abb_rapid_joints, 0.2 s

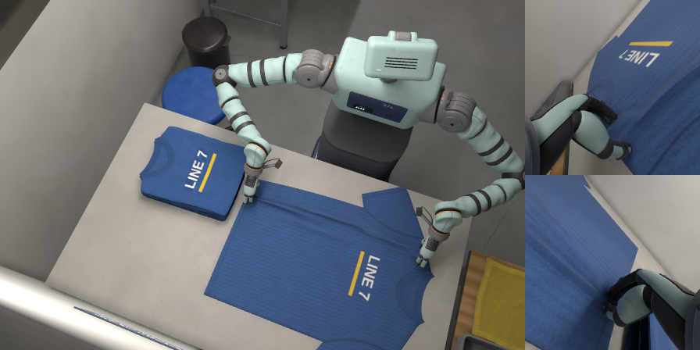R joints 28 76 -31 126 60 -75 80, 467 -308 11, 0 0 -100, 100 -1 0, 8, tips 14 35 100, 18 53 103, 4 59 103. L joints 21 66 -19 126 62 -85 74, 467 302 13, 0 0 -100, -100 0 0, 44, tips 13 -11 105, 17 -67 106, 4 -67 105. Torso joints 187. Base. Camera 975 -47 1546, -36 -15 -92, -36 93 -2
T_ROB_R: MoveAbsJ [27.8,76.2,-31.2,125.5,60.1,-74.7,80.0], vmax, fine, tool0;
T_ROB_R: g_MoveTo 8.4;
T_ROB_R: Set_thumb [14.3,35.3,99.9];
T_ROB_R: Set_index [17.7,53.0,103.2];
T_ROB_R: Set_middle [3.7,59.4,103.3];
T_ROB_L: MoveAbsJ [21.1,65.5,-19.1,125.7,61.9,-84.6,73.8], vmax, fine, tool0;
T_ROB_L: g_MoveTo 43.6;
T_ROB_L: Set_thumb [12.9,-11.0,104.6];
T_ROB_L: Set_index [17.4,-66.9,105.7];
T_ROB_L: Set_middle [3.7,-67.4,105.2];
Set_torso [187.2];
Set_base [0.0,0.0,0.0];

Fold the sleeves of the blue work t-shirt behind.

T_ROB_R: MoveAbsJ [27.7,76.2,-31.3,125.4,60.0,-74.6,79.9], vmax, fine, tool0;
T_ROB_R: g_MoveTo 11.8;
T_ROB_R: Set_thumb [13.3,30.3,102.4];
T_ROB_R: Set_index [17.7,52.4,103.8];
T_ROB_R: Set_middle [3.7,57.5,104.2];
T_ROB_L: MoveAbsJ [21.1,65.2,-19.4,125.2,61.6,-84.5,73.5], vmax, fine, tool0;
T_ROB_L: g_MoveTo 50.5;
T_ROB_L: Set_thumb [12.9,-7.5,104.7];
T_ROB_L: Set_index [18.4,-70.4,105.6];
T_ROB_L: Set_middle [3.2,-69.8,105.4];
Set_base [-0.1,0.0,0.0];
